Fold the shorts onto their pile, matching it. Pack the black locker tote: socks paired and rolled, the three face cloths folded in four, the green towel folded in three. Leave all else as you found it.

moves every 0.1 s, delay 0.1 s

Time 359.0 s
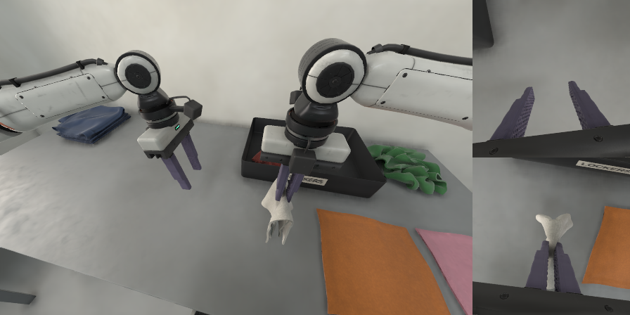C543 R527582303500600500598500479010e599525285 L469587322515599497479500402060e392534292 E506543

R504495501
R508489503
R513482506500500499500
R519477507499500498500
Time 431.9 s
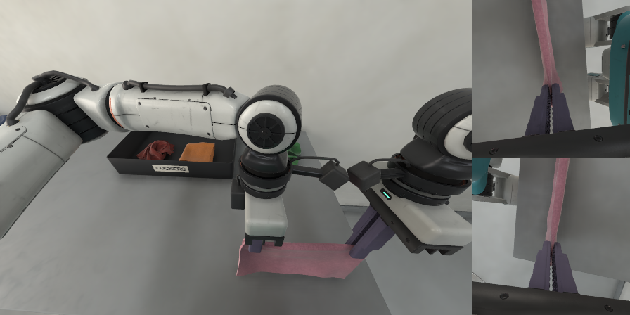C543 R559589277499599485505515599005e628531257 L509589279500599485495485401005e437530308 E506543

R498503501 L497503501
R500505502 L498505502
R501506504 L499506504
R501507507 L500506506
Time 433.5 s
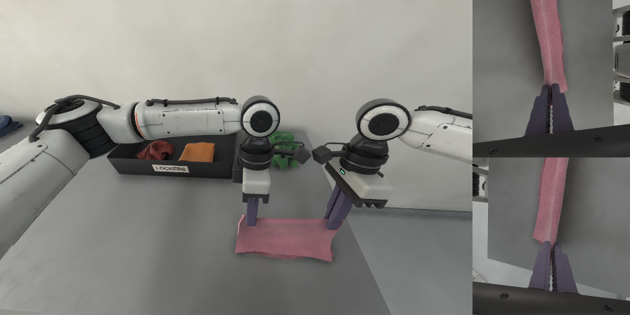C543 R559601296498597475505525597005e620538268 L509601298499597474495474403005e434540308 E506543

R502510513495500500500e490503512 L501511514495500501500
R502511513494500500500e490502512 L501511514494500501500
R501512513494500500500 L500511513494500500500
R501511512495500500500 L500512512495500500500
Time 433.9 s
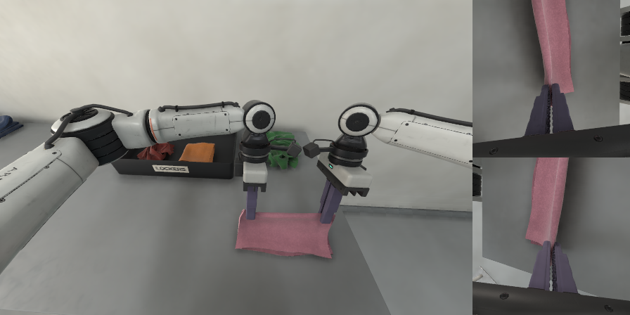C543 R559606302498594466504534594005e615539274 L509606304499594466495466406005e437544308 E506543

R501511512495500500500 L501512512495500501500
R501511512495500500500 L501511512495500501500
R501512511494500500500 L500512512494500500500
R501512511494500500500 L500512512494500500500
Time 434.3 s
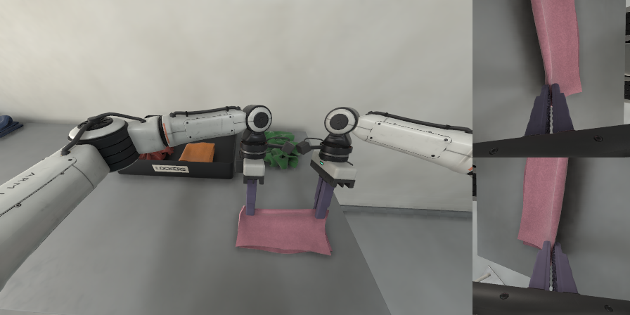C543 R559611307497591458504542591005e610543279 L509611310498591458496458409005e442548308 E506543

R501511511495500500500 L500512511495500501500
R501510510496500500500 L500511510496500501500
R501508508496500500500 L500508508496500500500
R501506505 L500506505
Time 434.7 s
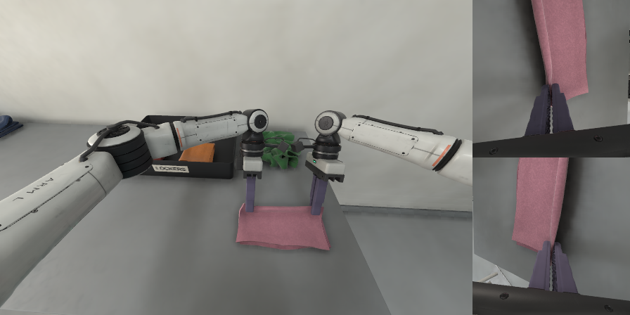C543 R559615311497588452504548588005e605545282 L509615314498588452496452412005e446550307 E506543

R501504503499500499500 L500504503499500501500
hold
hold
hold
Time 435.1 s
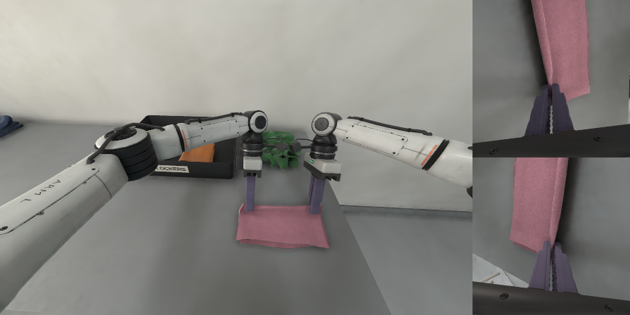C543 R559617312497587451505549587005e603546284 L509617315498587450496450413005e449551307 E506543

R500500502499500500515 L500500502500500500514
R500500503499500500522 L500500503500500500522
R500499502 L500499502
R501498501500500500524 L500498501499501500527
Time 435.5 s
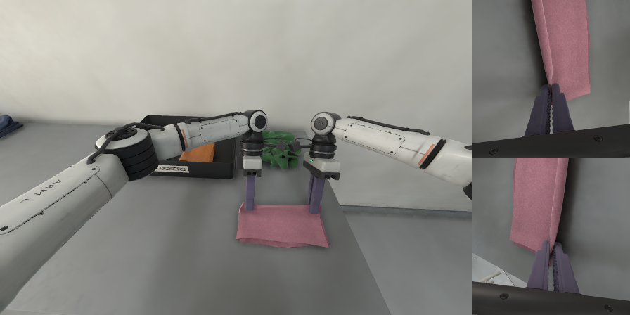C543 R560617313497587450505550586018e602547284 L509617315498587451496451413005e449551307 E506543

R500497501 L501497501
R500496502 L501497502500500500511
R500494503 L500494503
R500492505501500500500 L500492504501500500500
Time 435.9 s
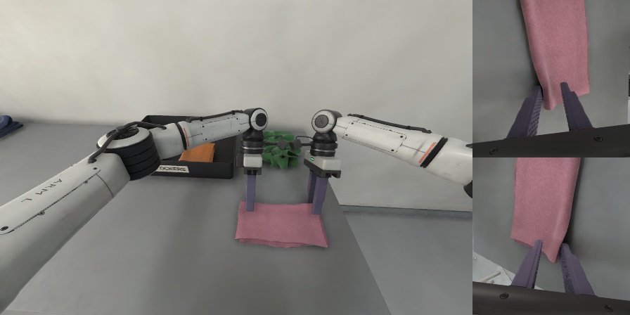C543 R560615314497587450505550587032e602546284 L510615316497587450496450413033e450551307 E506543

R500491507502499500500 L500491506502500500500
R500489508502499500503 L500489508502500500500e501489501
R500488508502500500500 L500488509502500500500
R500489508502500500500 L501489508502500500500
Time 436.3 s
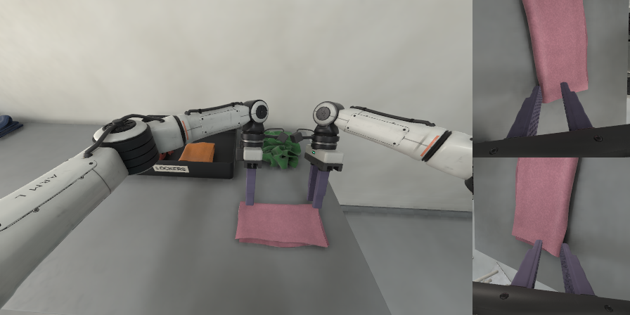C543 R560610317497588453504547588032e601543285 L510610320498588453496453412033e451546307 E506543

R500492506502500500500 L501492506502500500500
R500494504502501499504 L501494504501500500503
R501494503502503498500e501492500 L501494501502497501500
R501492504502506497504 L502493499503494503505
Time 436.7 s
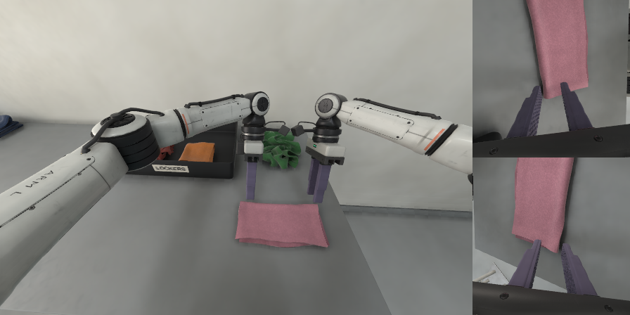C543 R560607319498589455506545589036e601542285 L510607322498589455496455411035e452544307 E506543

R501487505504510495500 L502489498504490504500
R502482507505513494506 L504486497506487505504
R503479508506514494500 L504484496507485506500
R503478509507515494504 L505485495507485506503
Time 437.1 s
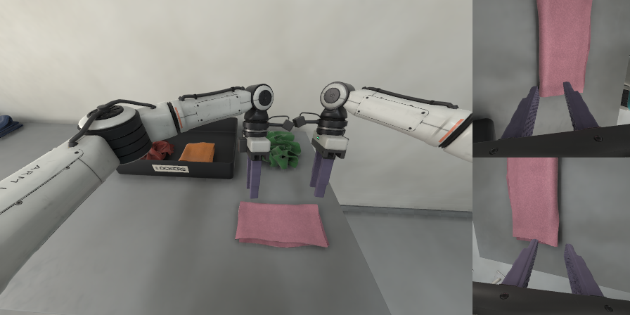C543 R561601322498592461523538589046e602537285 L511602320498592462514462408042e449541308 E506543

R502480510508515494500 L506488495506486505500
R501482511507515495505 L506492495506486504500
R501484512507515496500 L506496495505485504500e498489500
R500486514507515496505 L507499495505485504505e498491499
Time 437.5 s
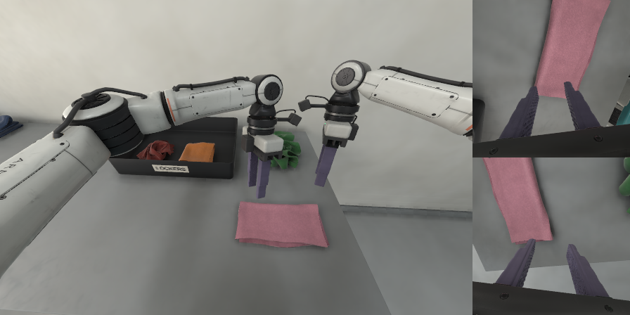C543 R561591327498597474549523584055e605531282 L514597318499596472540475412045e446535308 E506543

R499486516507515496500e499487498 L508500494505485504500
R498486518507515497505 L508501493505485503500
R498486520508515498500 L510501493505485503500
R498487521509515498505 L511502492505485503505
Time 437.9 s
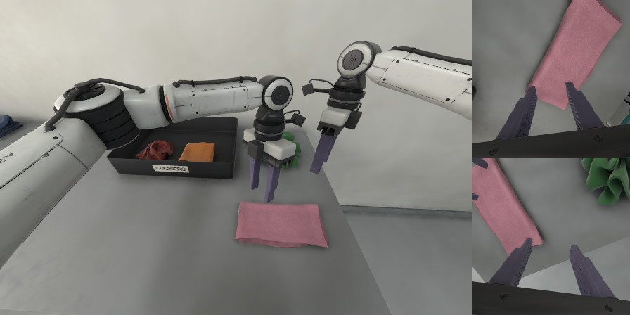C543 R561585335498599486569511572065e604526282 L518597315499598479561484422050e447532308 E506543

R498486523509515499500 L512501492505485502500
R497487524509515500505 L511501492505485502500
R496487525509515500500 L511502492505485502500
R496488525509516500505 L512502491505484501504
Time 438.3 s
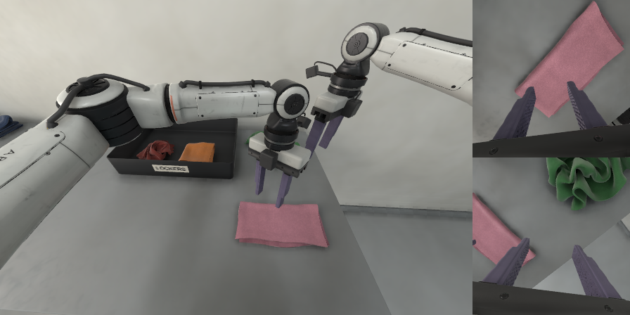C543 R560580344497600499582503557075e602524283 L523598312499599486576492436055e449531307 E506543

R496488524509516501500 L512501491504484501500
R496489523508515502504 L511501492504485501500
R497490523508515502500 L511502492504485501500
R497490522507515502504e494493501 L510502493504484500503
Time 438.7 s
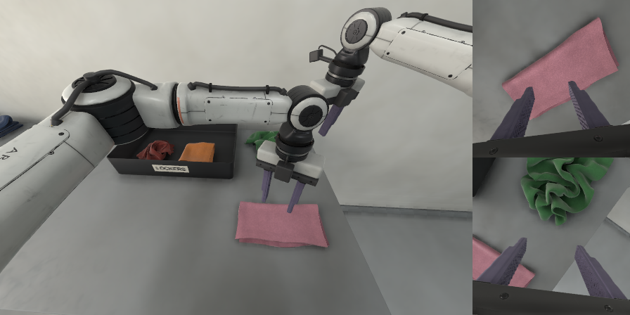C543 R558574356497599513595499532084e599521284 L528599308500600494591498458059e454528306 E506543

R497491520506515503500 L509502493503485500500e508492497
R497493517506515504500 L508501494503485500500e509492497
R498494514505515504500 L507500496502484500500
R498495512504515503500 L506501496502485500500
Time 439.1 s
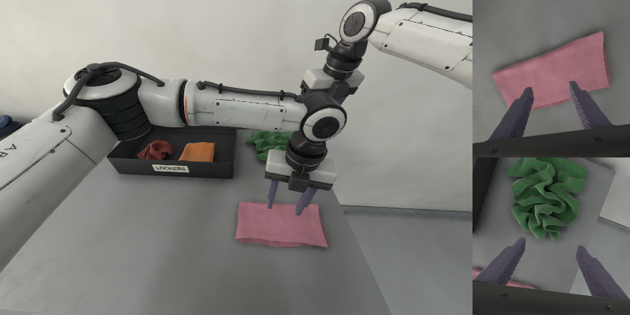C543 R557571364496597522600502509088e596520285 L532599305500600499598500481062e457526305 E506543

R498497509503512503500 L504501497501488500500
R499498505502508502503 L502500498501492500500
R501499502500504501500 L501500499500496500500
hold
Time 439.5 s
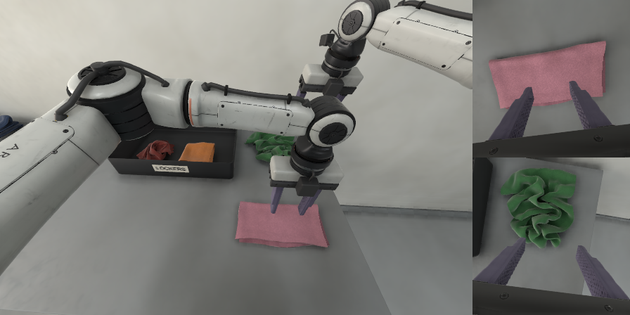C543 R556570366496597525600505496088e595519286 L533600305500600500600500495062e459525305 E506543

R500500500500500500500
hold
hold
hold
L500503500
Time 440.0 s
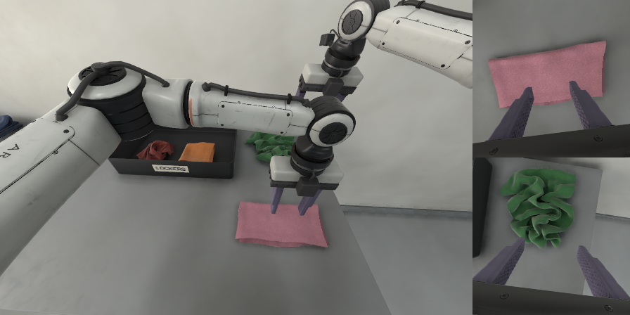C543 R556570366496597525600505496091e595519286 L533600304500600500600500495062e459525305 E506543

L500507501
L500512501
L500516500
L500518500
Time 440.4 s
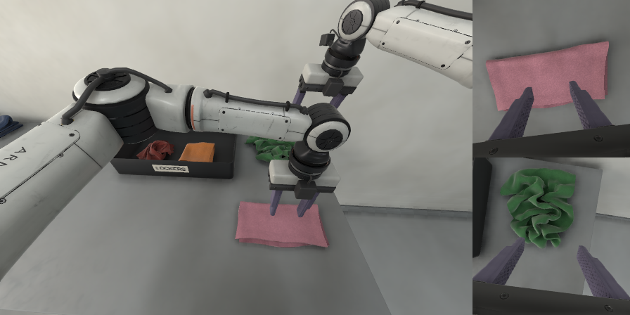C543 R556570366496597525600505496091e595519286 L533605305500600500600500495062e459528305 E506543

L500519500
L500518501
L500516501
L500513500
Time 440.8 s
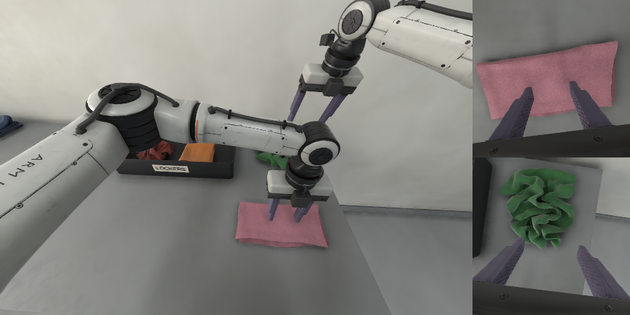C543 R556570366496597525600505496091e595519286 L533612305500600500600500495062e459533306 E506543

L500511500501499500500
L500509500
L500508500
L500506500e499500500
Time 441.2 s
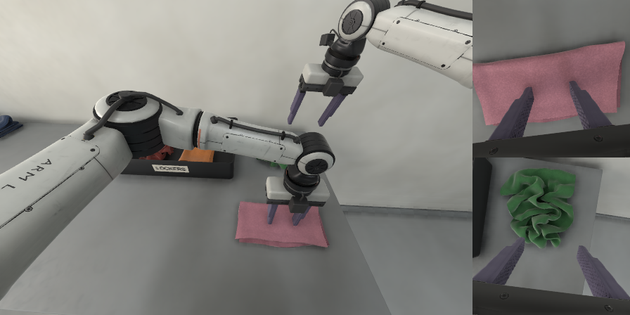C543 R556570366496597525600505496091e595519286 L533617305500600500600500496062e460535306 E506543

L500504500e499500500
L500503500e499500500
L500503500
hold
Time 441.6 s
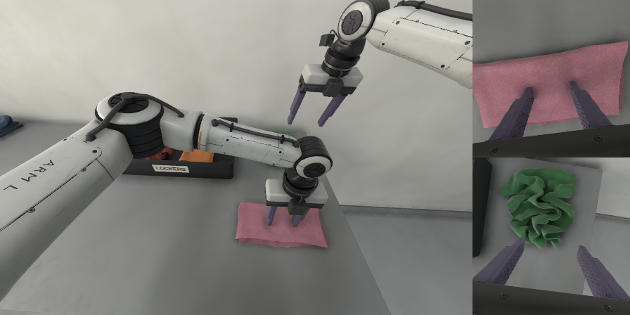C543 R556570366496597525600505496091e595519286 L533618305500600501600500496062e460535306 E506543

hold
L500502500500500500494
hold
hold
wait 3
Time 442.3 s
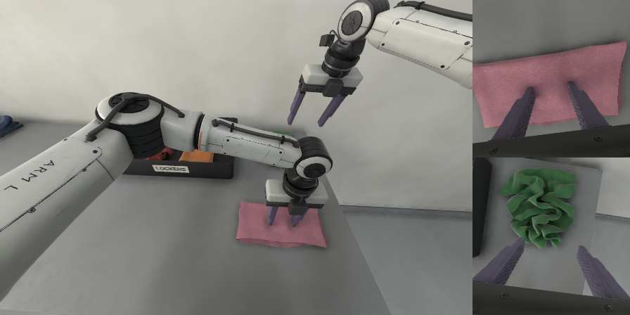C543 R556570366496597525600505496091e595520286 L533618305500600501600500496056e460535306 E506543

L499502500500500500493
hold
hold
hold
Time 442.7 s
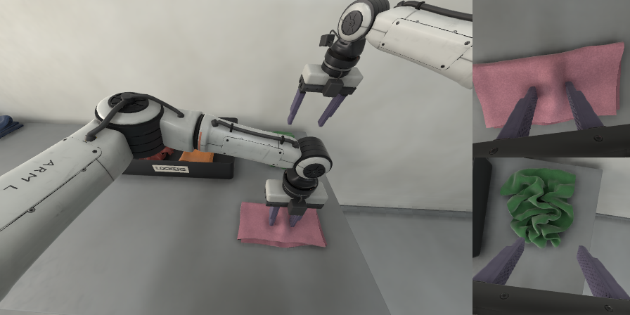C543 R556570366496597525600505496091e595520286 L533618305500600501600500496050e460535306 E506543

L500502501499500500494
hold
L499502501500500500500
hold
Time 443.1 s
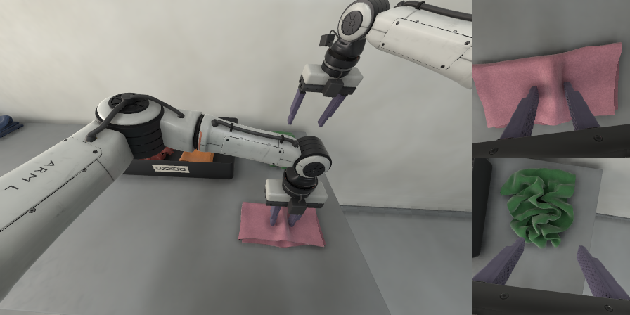C543 R556570366496597525600505496091e595519286 L533618305500600500600500495044e460535306 E506543

L500502501500500500494
hold
hold
hold
L500502500500500500494
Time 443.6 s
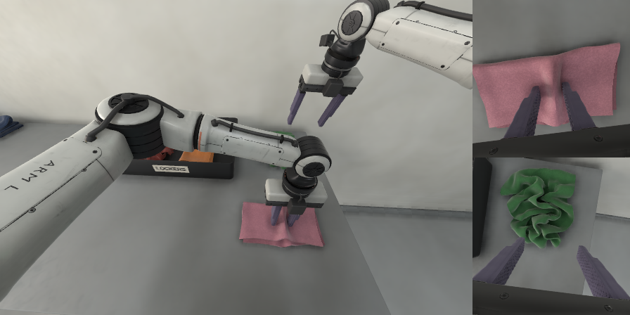C543 R556570366496597525600505496091e595519286 L533618305500600500600500495038e460535306 E506543

hold
hold
hold
L499502500500500500493
hold
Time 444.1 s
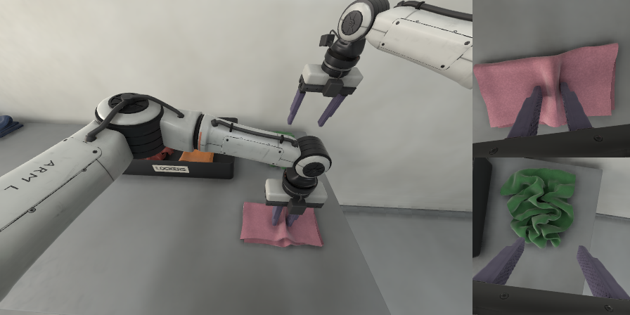C543 R556570366496597525600505496091e595519286 L533618305500600500600500495026e460535306 E506543

hold
hold
L500502501500500500495
hold
hold
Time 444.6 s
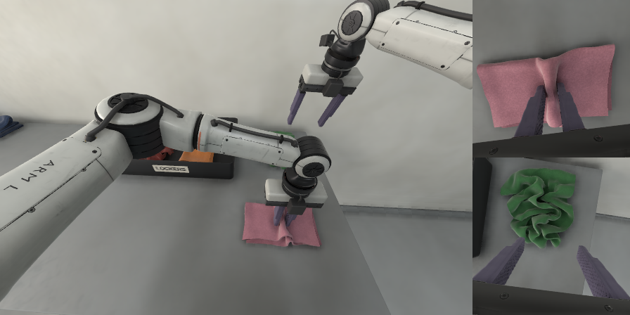C543 R556570366496597525600505496091e595519286 L533618305500600500600500495021e460535306 E506543

hold
L500502500500500500492
hold
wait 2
L500502500500500500492
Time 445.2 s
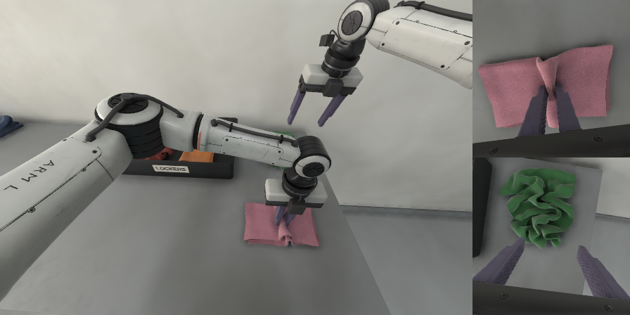C543 R556570366496597525600505496091e595519286 L533618305500600500600500495016e460535306 E506543

L500502501500500500492
L500503501500500500494
L500503500500500500494
L499502500500500500495
hold
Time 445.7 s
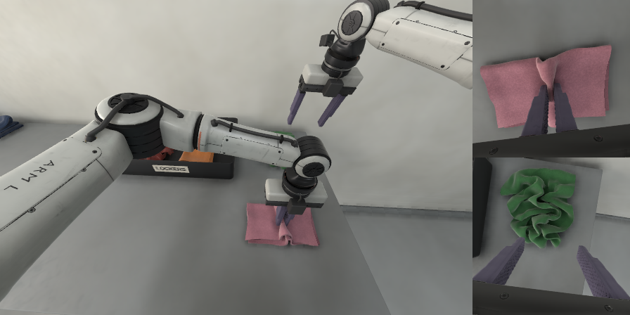C543 R556570366496597525600505496091e595519286 L533618305501600500600499495010e459535306 E506543

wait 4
L500501500
L500500500
L500496500
L499492500
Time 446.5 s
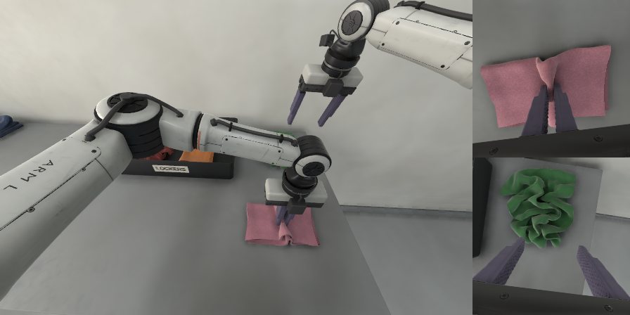C543 R556570366496597525600505496091e595519286 L533617305501600500600499495010e459535306 E506543

L499488500
L500486500
L500485500
L500484500
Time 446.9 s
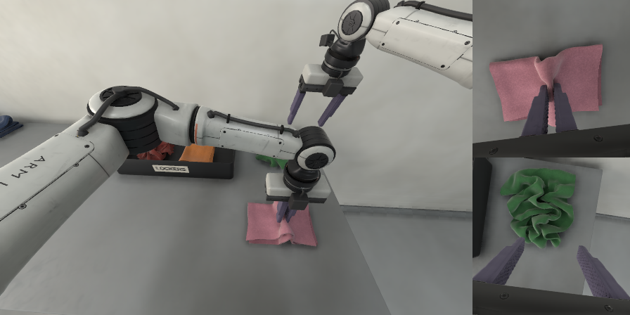C543 R556570366496597525600505496091e595519286 L533611305501600500600499495010e458532306 E506543

L499484500
L498484501
L496482502e497487499
L493480502
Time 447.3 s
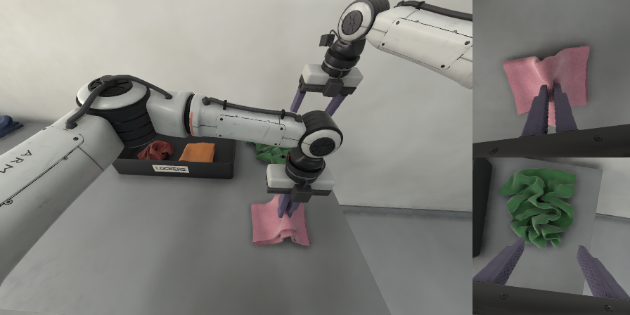C543 R556570366496597525600505496091e595519286 L532605305501600500600499495010e458529306 E506543

L490478503
L489476504500500501500
L488476504
L488477504
